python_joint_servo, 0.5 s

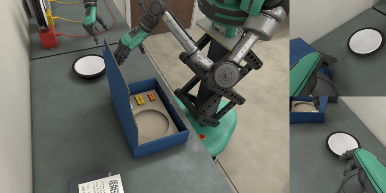R joints 74 60 -71 77 115 -68 -31, 530 -268 89, -32 22 -92, 69 72 -7, 72, tips 15 -13 123, 15 105 123, 7 43 75, -10 40 66, -22 39 59. L joints 48 15 -43 113 19 -101 52, 496 6 137, -4 -12 -99, -100 2 3, 96, tips 15 12 123, 21 -106 124, 4 -106 125, -12 -107 122, -28 -104 102. Torso joints 240. Base. Camera 781 716 687, -31 -62 -72, -90 44 1
right.servo_j([1.296, 1.039, -1.247, 1.342, 2.013, -1.189, -0.536])
right.gripper.move(0.072)
right.move_thumb(0.015, -0.013, 0.123)
right.move_index(0.015, 0.105, 0.123)
right.move_middle(0.007, 0.043, 0.075)
right.move_ring(-0.010, 0.040, 0.066)
right.move_little(-0.022, 0.039, 0.059)
left.servo_j([0.835, 0.268, -0.753, 1.969, 0.340, -1.764, 0.906])
left.gripper.move(0.096)
left.move_thumb(0.015, 0.012, 0.123)
left.move_index(0.021, -0.106, 0.124)
left.move_middle(0.004, -0.106, 0.125)
left.move_ring(-0.012, -0.107, 0.122)
left.move_little(-0.028, -0.104, 0.102)
torso.move(0.240)
base.move(0.000, 0.000, 0.000)

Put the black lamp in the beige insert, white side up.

right.servo_j([1.338, 0.993, -1.322, 1.415, 1.740, -0.814, 0.099])
right.move_index(0.015, 0.106, 0.124)
right.move_ring(-0.010, 0.040, 0.065)
right.move_little(-0.021, 0.039, 0.059)
left.servo_j([1.023, 0.125, -0.942, 1.514, 0.335, -1.497, 1.020])
